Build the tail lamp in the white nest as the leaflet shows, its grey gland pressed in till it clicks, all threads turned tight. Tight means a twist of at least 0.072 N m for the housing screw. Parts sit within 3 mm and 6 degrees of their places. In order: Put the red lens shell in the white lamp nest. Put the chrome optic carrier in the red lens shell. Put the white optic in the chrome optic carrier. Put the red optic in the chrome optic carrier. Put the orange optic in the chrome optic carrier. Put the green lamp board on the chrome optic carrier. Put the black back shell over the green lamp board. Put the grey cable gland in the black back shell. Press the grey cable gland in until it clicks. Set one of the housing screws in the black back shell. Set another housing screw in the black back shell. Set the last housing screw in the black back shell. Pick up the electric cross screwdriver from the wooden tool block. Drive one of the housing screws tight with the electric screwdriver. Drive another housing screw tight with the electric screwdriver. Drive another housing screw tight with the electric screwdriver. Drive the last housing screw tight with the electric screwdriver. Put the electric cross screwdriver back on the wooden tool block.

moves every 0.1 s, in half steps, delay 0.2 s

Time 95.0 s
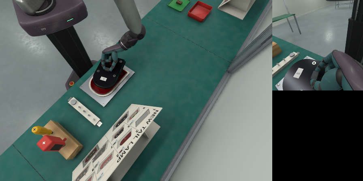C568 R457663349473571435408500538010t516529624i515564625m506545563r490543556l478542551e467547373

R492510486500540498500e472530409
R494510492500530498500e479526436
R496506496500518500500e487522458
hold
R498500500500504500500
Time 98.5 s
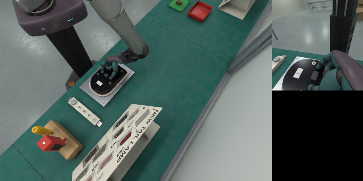C568 R455672346458574447421498561029t516516624i515576626m506543573r490541563l478539557e463558353

R492484498500484500500
R486474494500474500500t500502500l500500501
R470472483498464500500
R451476471498454500500t501502500
R431484457498450500500
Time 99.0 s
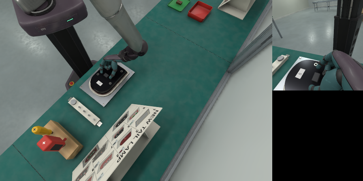C568 R454670345462574444416498554028t514516624i515576626m506543574r490540566l478539559e463555354

R417494444498446500500
R409500436498446500500
R405504432498444500500e502480520
R401504432498444500500
R401504432498444500500
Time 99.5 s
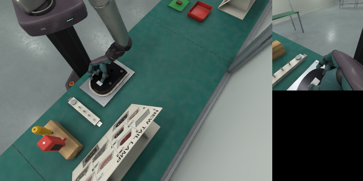C568 R442668335483573433403499524027t515518624i515576626m506543574r490540566l478539559e461548357

R401504432498446498500
R399504432498446498500
R401506432498446500500
R401508434498446500500
R413516442500448500500
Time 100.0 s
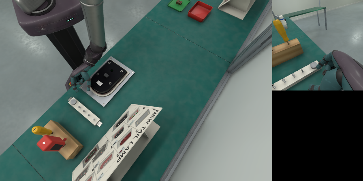C568 R424669321509571430401500487027t515518624i515576626m506543574r490540566l478539559e463548361

R427528453500450498500
R449536469500458498500
R468536483500468498500
R484528494500480498500
R492518498
